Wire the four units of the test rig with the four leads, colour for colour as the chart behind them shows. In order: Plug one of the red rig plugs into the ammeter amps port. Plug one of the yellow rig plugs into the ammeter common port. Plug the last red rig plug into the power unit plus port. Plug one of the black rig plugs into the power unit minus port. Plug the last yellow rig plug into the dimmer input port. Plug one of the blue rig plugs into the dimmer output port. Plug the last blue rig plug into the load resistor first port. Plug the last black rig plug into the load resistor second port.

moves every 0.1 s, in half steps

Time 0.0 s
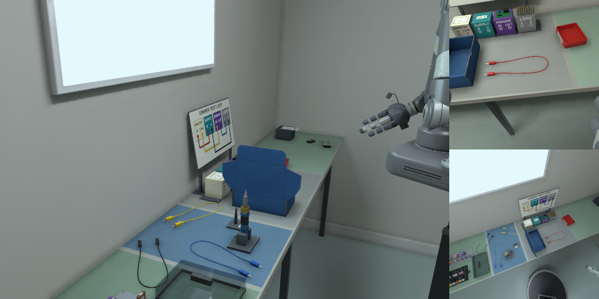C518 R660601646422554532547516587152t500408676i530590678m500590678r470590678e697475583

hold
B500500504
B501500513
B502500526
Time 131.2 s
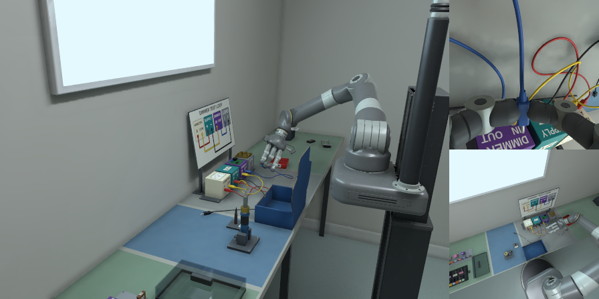C518 R552659675456578455503451413005t500484656i530594676m500512659r470607671e648558650

R504500532472518488500
R504504532471518486500
R503510530473518485500
R501516530473518485500
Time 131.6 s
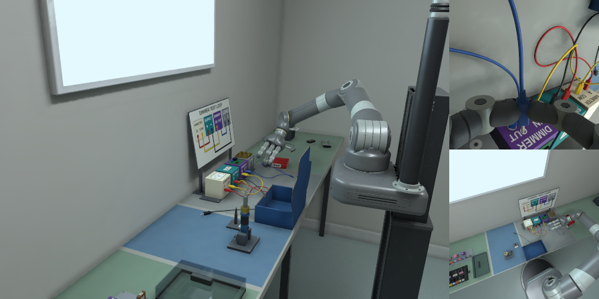C518 R553660682457572445485435426005t500484656i530594676m500512659r470607671e641565653

R492524534473516485500
R481534539476514486500
R472538532484510488500
R471534521492504493500
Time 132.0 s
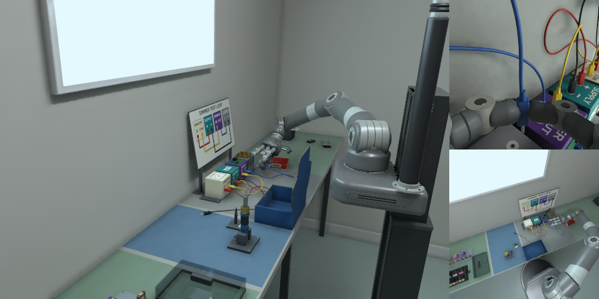C518 R550666690458566437471425441005t500484656i530594676m500512659r470607671e627580657

R481520511
hold
R500500500503502501500
hold
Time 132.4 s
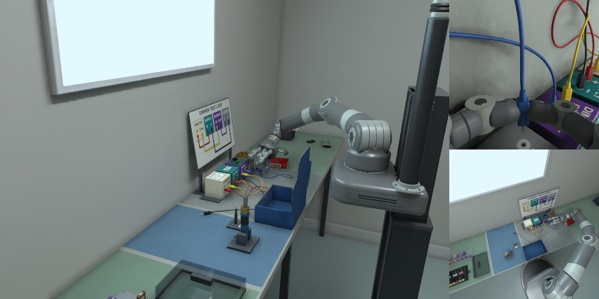C518 R548669691458565437470424442005t500484656i530594676m500512659r470607671e623584657

hold
R489498504
R478498510501500502500
R477500508
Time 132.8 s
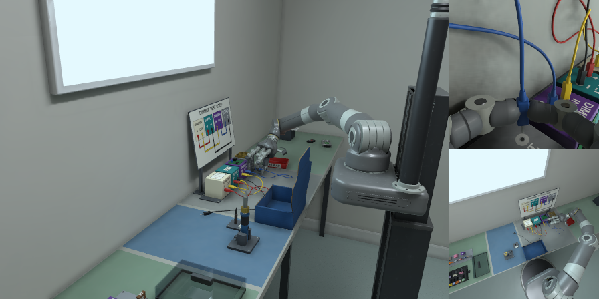C518 R545668692457565438470425441005t500484656i530594676m500512659r470607671e621585657

R483500507
R487498505
R489500504
hold
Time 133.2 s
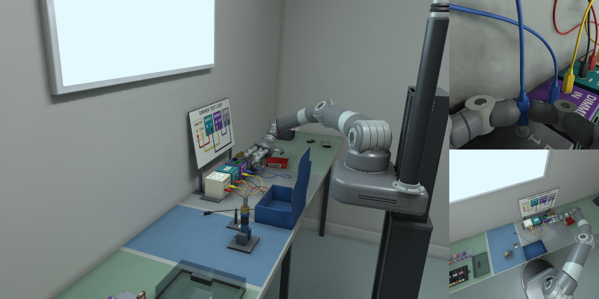C518 R542669693457565438470425441005t500484656i530594676m500512659r470607671e617587656

hold
hold
R495498503
R491498505
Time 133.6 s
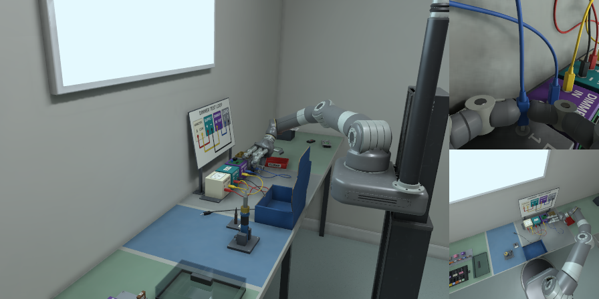C518 R542669693457565438470425441005t500484656i530594676m500512659r470607671e616588656

R489500504
R490500506
R490498506
R487498505
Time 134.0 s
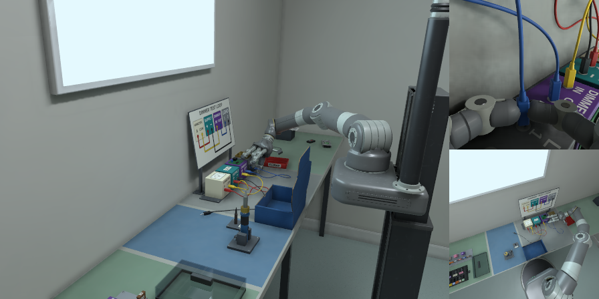C518 R540669694457565438470425441005t500484656i530594676m500512659r470607671e613590656

R485498506
R483498507
R485500506
R483498507
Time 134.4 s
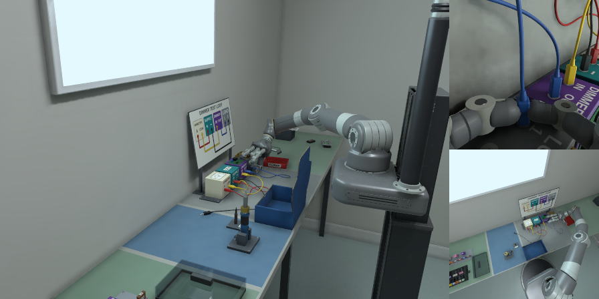C518 R539669695457565438470425441005t500484656i530594676m500512659r470607671e611591655

R482498508
hold
hold
hold
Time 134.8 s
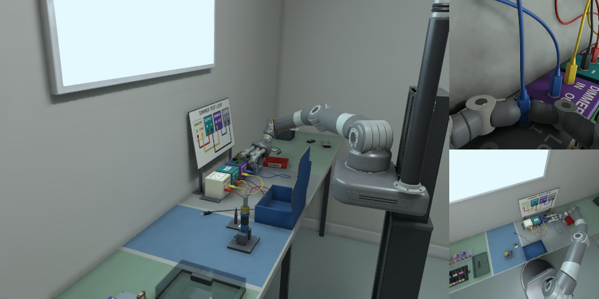C518 R539669695457565438470425441005t500485656i530594676m500513659r470607671e611592655

R495498503
R503498498
R503500498
hold
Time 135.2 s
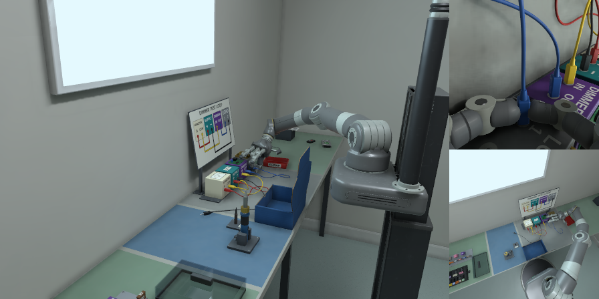C518 R539669695457565438471425441004t500485656i530594676m500512659r470607671e613590656

hold
R503500501
hold
R502500499t500511494m500480489r500501500
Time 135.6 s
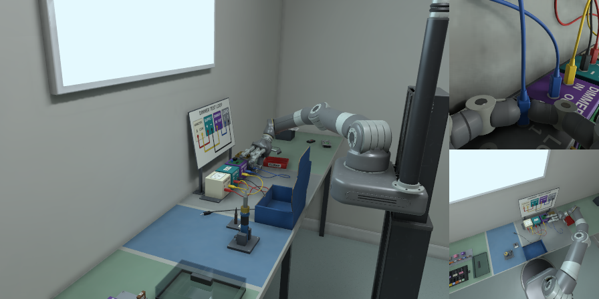C518 R539669695457565438471425441004t500485656i530594676m500512659r470607671e612590655

Rt500500499m500499500
Rt500498500m500501500
Rt500498500m500502500r500501500
Rt500497499m500502499r500498502
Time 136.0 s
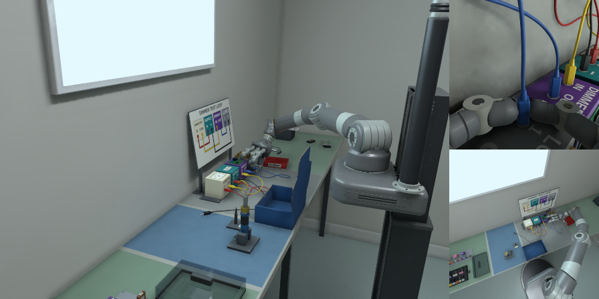C518 R539669695457565438470425441010t500482657i530594676m500515660r470608670e612590655

Rt500492501i500509496m500508499r500504497
Rt500491501i500516492m500509499r500510492
Rt500495501i500522488m500507500r500508494
Rt500498501i500519487m500503501r500516487
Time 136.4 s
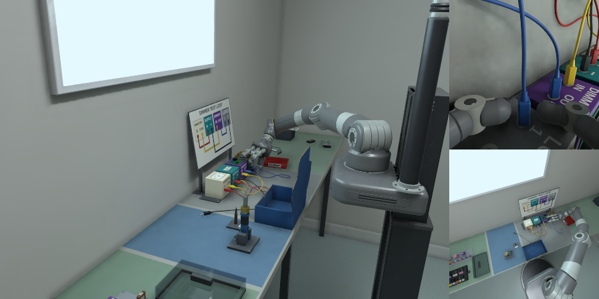C518 R539669695457565438470425441025t500475657i530613667m500523660r470610669e613590656

Ri500514489r500514489
Ri500506495
Ri500509492m500499500
Rr500505496
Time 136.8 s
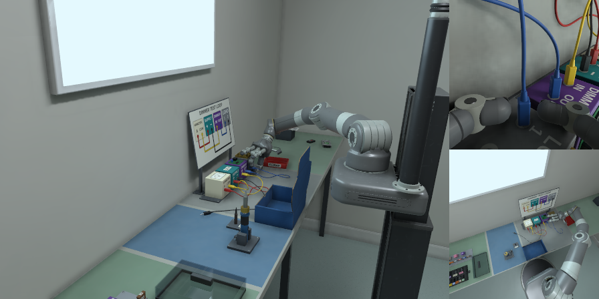C518 R539669695457565438470425441025t500475658i530621660m500523660r470623659e613590656

Ri500505496
Ri500503497
R504488502t500498500m500502500r500502498
R514468508502500499500i500501499
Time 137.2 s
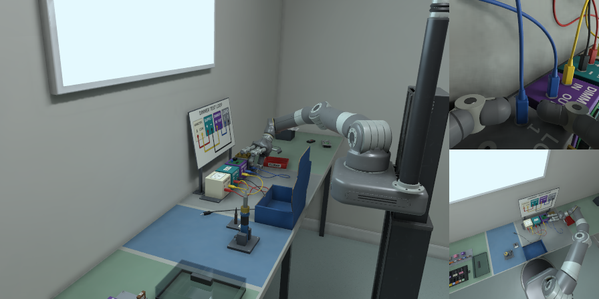C518 R540667695457566438470425441026t500474658i530625657m500523660r470623659e613589656

R516454504508500498500
R511450487513498495500
R503448473517498493500
R495450464520498491500e546400488
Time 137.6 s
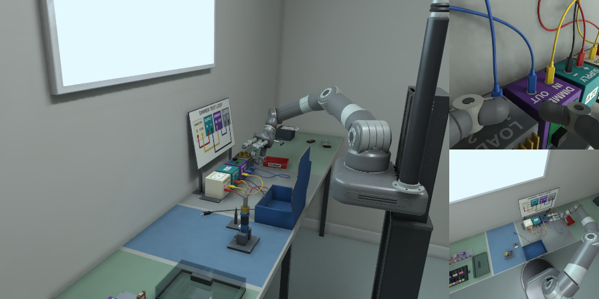C518 R542656692461574445468433433028t500473658i530625657m500524660r470623659e621572655

R488456451524498489500
R481460439526498490500
R472462424528496489500
R467466410531494489500
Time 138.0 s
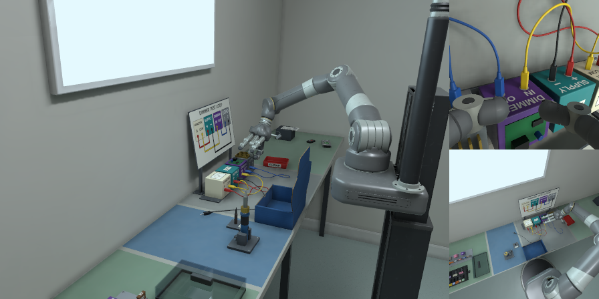C518 R537648678468587461464451420028t500473658i530625657m500524660r470623659e627549649

R462472402532494491500r500503497
R458476398531494494500
R455482397531492498500
R454488395529490502500
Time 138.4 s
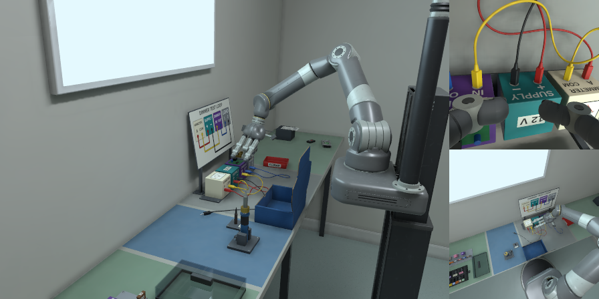C518 R528644656473595482467473409028t500473658i530625657m500525660r470622659e623527635

R455492397525490504500
R453496398525490507500
R451502399524488509500
R451504399524488509500
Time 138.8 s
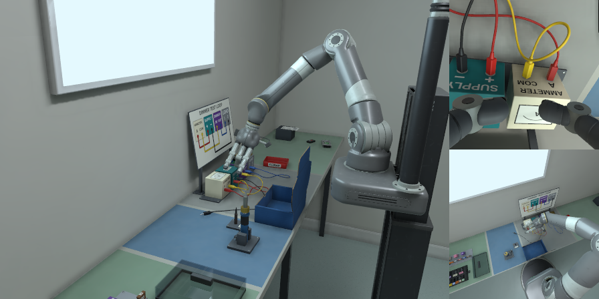C518 R517644634469595498476490404028t500473658i530625657m500525660r470622659e613514621

R452506403521488509500e441466433
R453508409517488509500e447478443
R455512413514490508500e443488449
R451516410510488506500e438496452
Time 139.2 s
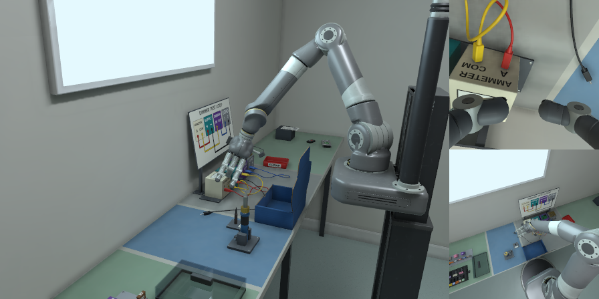C518 R507646614463593507485501401028t500473658i530625657m500525660r470622659e599508607

R445522407506486503500e434506462
R442532411498486501500e434522485
R441542421491484501500e437540515
R445554432486484499500
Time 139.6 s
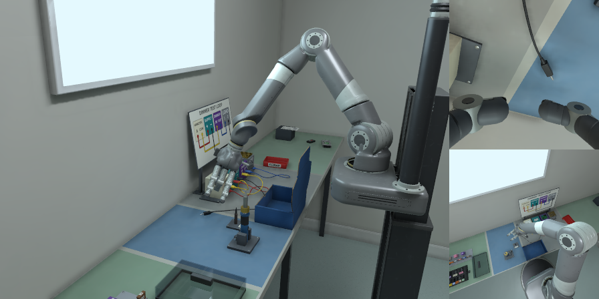C518 R494654595462592500497499400028t500473658i530625657m500525660r470622659e585513604

R454562443483486498500
R469560467487492498500
R484546484493496500500
R496524493
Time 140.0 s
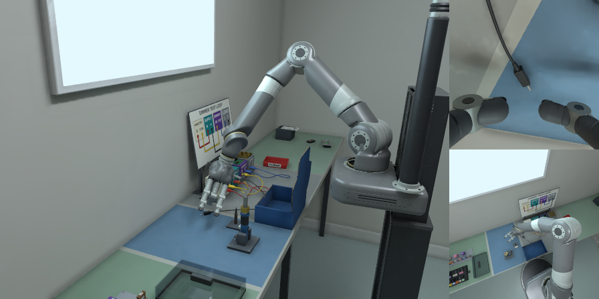C518 R488665588464593491502491400028t500473658i530625657m500525660r470622659e575525611

hold
hold
hold
hold
R497526502
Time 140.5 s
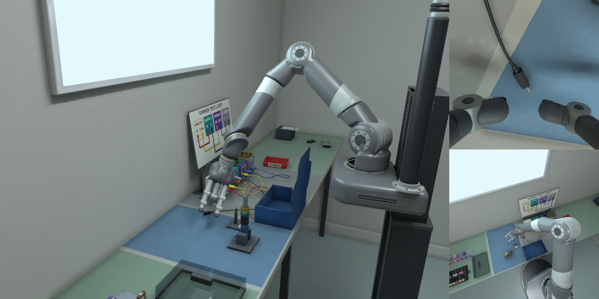C518 R488666588463593491502491400028t500473658i530625657m500525660r470622659e574525611

R494550501501500502500
R492552498
R495538499
R500528500
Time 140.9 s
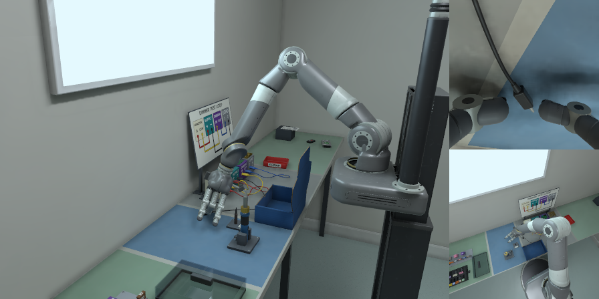C518 R487676588463592491502491400028t500473658i530625657m500525660r470622659e566530607

R501522502
R500512500
R502510499t500503502m500495500r500502498
Rt500503502
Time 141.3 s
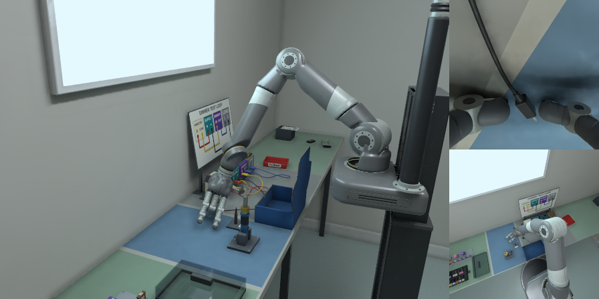C518 R487678588462592492502492400026t500475656i530625657m500524660r470622659e564530604

Rm500495500
Rt500502502m500495500r500503497
Rt500502502m500495500
Rm500495500
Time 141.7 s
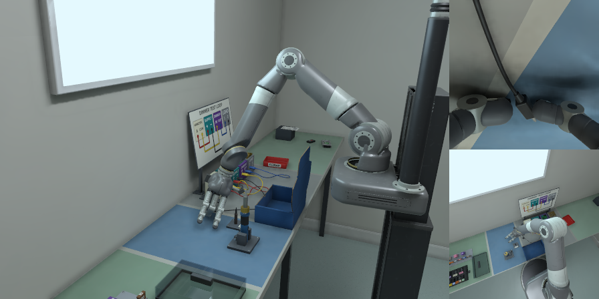C518 R487678589462592492502492400017t500477656i530625657m500518660r470621660e564530604

Rt500503502m500495500
Rm500495500
Rt500503502m500495500
Rt500502499i500499501m500494496r500503497
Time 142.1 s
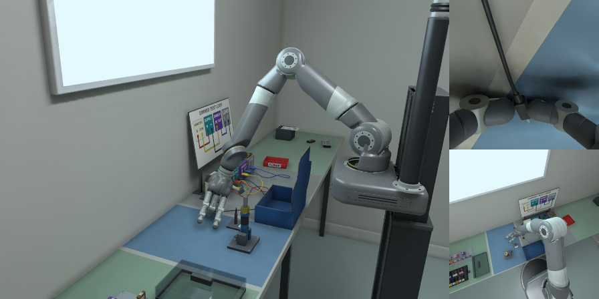C518 R487678589463592492502492400011t500479657i530625657m500513661r470621660e564530604

Rt500511495i500495504m500481487r500500499
Rt500518489i500493506m500470476r500497503
R500498496t500520489i500493506m500469475r500494505
R500482496t500521489i500492506m500468476r500494505
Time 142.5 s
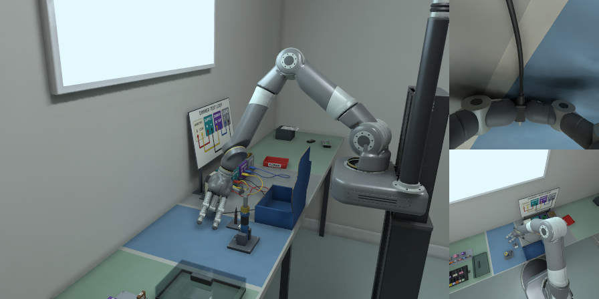C518 R487678588463592491502491400006t500481655i530620661m500510658r470617664e564530605

R500468500498500501500t500520489i500492506m500469477r500493505
R500462500t500517491i500492506m500472481r500492506
R500472500t500513493i500492505m500476484r500492505
R500488500t500510495i500492505m500481488r500492505
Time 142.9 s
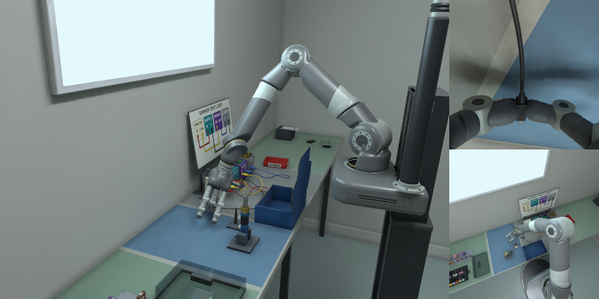C518 R487671588462592491502491400005t500482656i530611668m500510660r470608670e570528609

Rt500509496i500492505m500483490r500495503
Ri500492505r500496502
Ri500492505r500498501
R503488501
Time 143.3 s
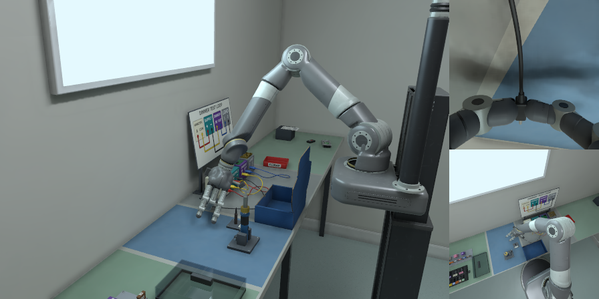C518 R487671588462592491502491400006t500482657i530601674m500510660r470602674e570528609

R508468502500502500500i500497501r500499500
R520448507503504501500
R534434511503506501500
R543422515504508502500t500510494i500498501m500482488r500497501
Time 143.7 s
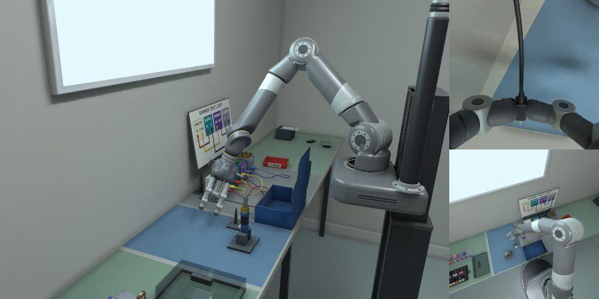C518 R491660589462592493499492400006t500482657i530598675m500510660r470601674e578520608

R553420525504510502500t500513493i500497501m500478485r500496502
R561426534503512501500t500515491m500475482r500496502
R565436546503512501500t500517490m500472479r500496502
R566448559501510502500t500519488m500469476e589464495
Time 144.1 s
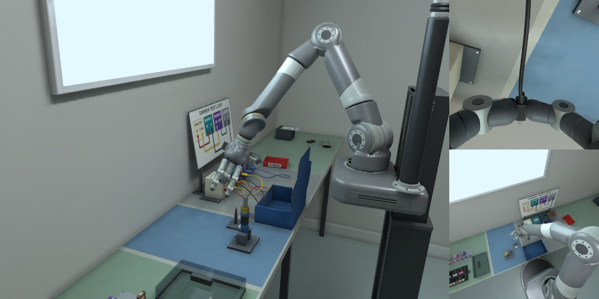C518 R504644597459591499491495401005t500482656i530595676m500510660r470597676e597507604

R568458567500510500500t500521487m500467473e585472495
R565466573499510498500r500499500e576478496
R564474576499510498500t500522486m500465472e568484498
R563478582497508499500e564492503
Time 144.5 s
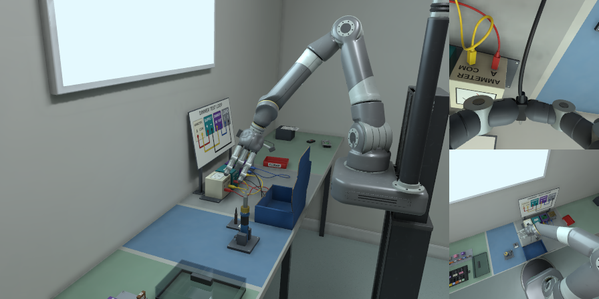C518 R518636612459591502484495401005t500483656i530595676m500511660r470594677e615501602

R562484584496508500500e563500513
R560490585492508502500e567512528
R556494586489508501500e572524546
R554498587486506503500e578536559
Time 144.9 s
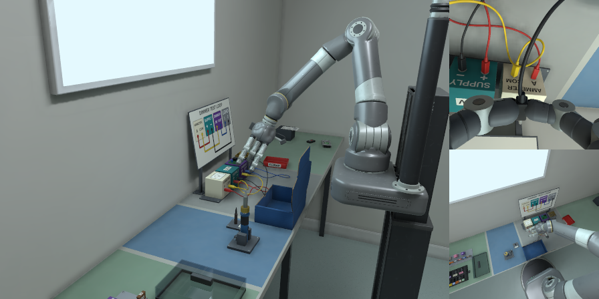C518 R532633631459591499478489403005t500483657i530595676m500511661r470594676e630504608

R554502591484506504500e582548566
R551506593481506506500e584562570
R550512596477506508500
R548516597474506508500
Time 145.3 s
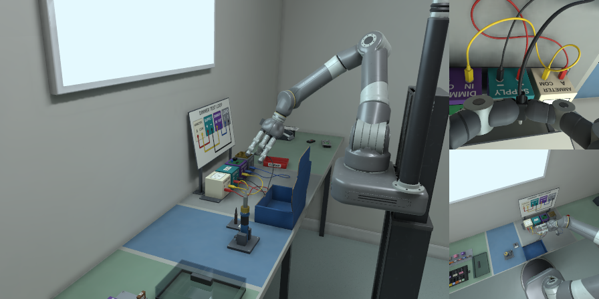C518 R543634651454588488475474407005t500483657i530595676m500511661r470594676e648517624

R546520596473506509500
R543524595473506509500t500521486i500499500m500466472r500499500
R542528593473506509500t500518489i500496502m500470477r500496502
R540534594472506507500t500515491i500492503m500474482r500492503
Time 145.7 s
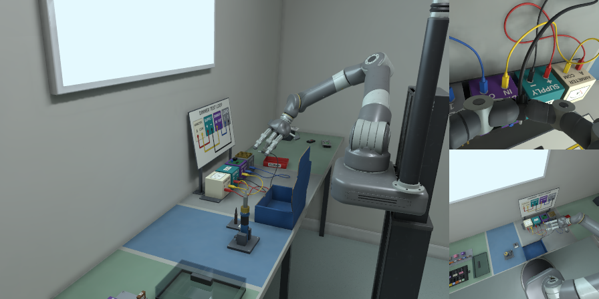C518 R553639672447580472473453416005t500483657i530594676m500511661r470593677e658538637

R535542593473506506500t500512494m500479487
R525554585478504506500t500514492i500498501m500476484r500499500
R518568575481506504500t500516491i500503499m500473481r500504499e480604546
R501576566485506502500t500518489i500505498m500470478r500505498e467602539
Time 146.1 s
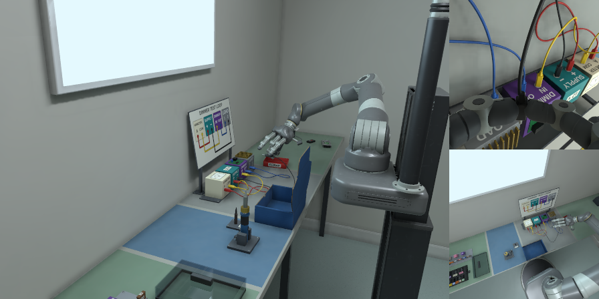C518 R559651690443571460473437427005t500482657i530589679m500511661r470589678e656560649

R483580558491506501500t500520487i500504498m500467474r500504498
R470574547496504500500t500522485i500504499m500465471r500503499
R465554532
R471534519502502499500
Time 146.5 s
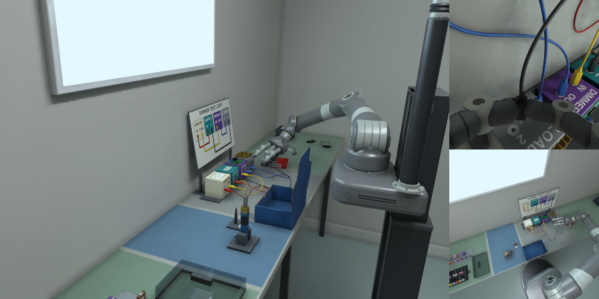C518 R554666701441568456472432432005t500483657i530594677m500511661r470594677e644578655

R483512507
Rt500521486m500466472r500499500
Rt500518489i500498500m500470478r500497501
Rt500515491i500496502m500474482r500494502
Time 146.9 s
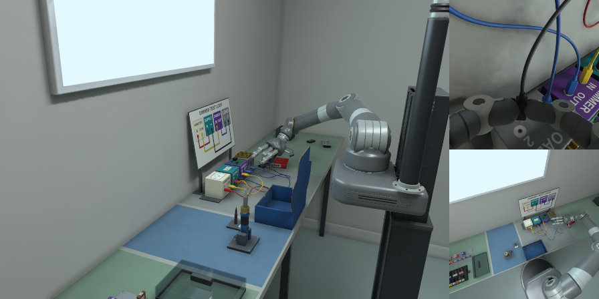C518 R552668702441569458471433431005t500483657i530594677m500511661r470593677e642580656

R500500500t500512493i500495502m500479486r500493502
R500500500t500510495m500481489r500497501
R490500503500502500500i500500499r500502499
R479498507500504500500
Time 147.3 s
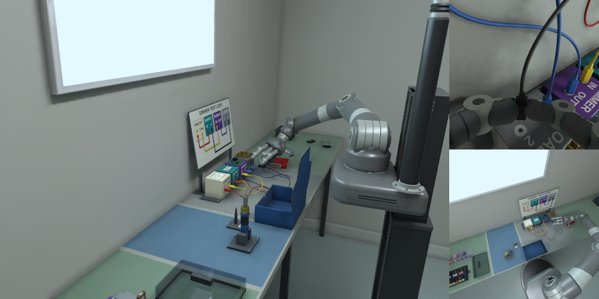C518 R551668702441569458471433432005t500482657i530590679m500511661r470589678e642580656

R475498509500504500500i500504498r500505498
R482500508
R487500505
R487500505
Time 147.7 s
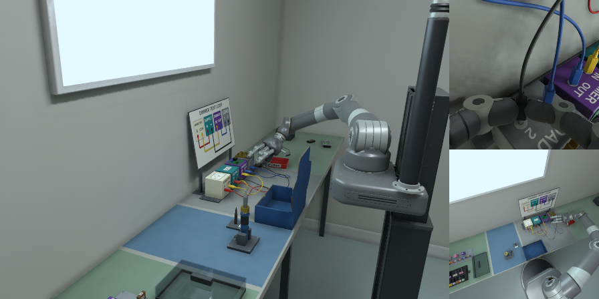C518 R547668704440569459470433432005t500482657i530593677m500511661r470593677e638581656

R487500505t500512494i500501499m500480487r500501500
R487500505t500514492m500476484
R489500504t500516490m500473480r500501500
R489500504t500518489i500501500m500470478
